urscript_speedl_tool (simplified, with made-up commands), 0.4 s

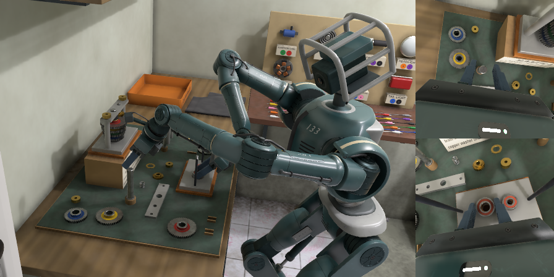R 29 768 1219, -69 71 9, 13 0 99, 41. L -188 659 1081, -55 83 13, 23 0 97, 38. Base. Camera 825, 4 46 89, 100 -8 0

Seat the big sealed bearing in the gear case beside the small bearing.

right: speedl(in_tool([0.004, 0.000, 0.004, -0.01, -0.39, 0.00]), a=5)
right: rq_move(183)
left: speedl(in_tool([0.000, 0.000, 0.000, 0.00, 0.00, 0.00]), a=5)
left: rq_move(168)
set_base([0.000, 0.000, 0.000])
